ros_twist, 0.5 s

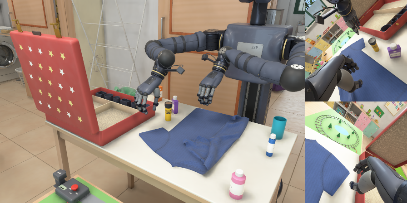R 639 -199 107, 0 0 -100, 98 -18 0, 33, tips 15 23 124, 21 71 125, 4 71 125, -12 71 121, -28 73 109. L 404 -67 107, 0 0 -100, -99 15 0, 32, tips 15 -23 124, 21 -70 125, 4 -70 125, -13 -71 122, -27 -73 109. Base. Camera 1358 400 533, -72 -58 -38, -63 78 0

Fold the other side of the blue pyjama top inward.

right_twist: {linear: {x: 0.005, y: 0.011, z: -0.062}, angular: {x: 0.00, y: 0.00, z: 0.00}}
right_gripper: {position: 0.032}
right_thumb: {thumb_x: 0.000, thumb_y: 0.000, thumb_z: 0.000}
right_index: {index_x: 0.000, index_y: 0.000, index_z: 0.000}
right_middle: {middle_x: 0.000, middle_y: 0.000, middle_z: 0.000}
right_ring: {ring_x: 0.000, ring_y: 0.000, ring_z: 0.000}
right_little: {little_x: 0.000, little_y: 0.000, little_z: 0.000}
left_twist: {linear: {x: -0.103, y: -0.100, z: -0.063}, angular: {x: 0.01, y: 0.00, z: 0.06}}
left_gripper: {position: 0.032}
left_thumb: {thumb_x: 0.000, thumb_y: 0.000, thumb_z: 0.000}
left_index: {index_x: 0.000, index_y: 0.000, index_z: 0.000}
left_middle: {middle_x: 0.000, middle_y: 0.000, middle_z: 0.000}
left_ring: {ring_x: 0.000, ring_y: 0.000, ring_z: 0.000}
left_little: {little_x: 0.000, little_y: 0.000, little_z: 0.000}
cmd_vel: {linear: {x: 0.000, y: 0.000}, angular: {z: 0.000}}
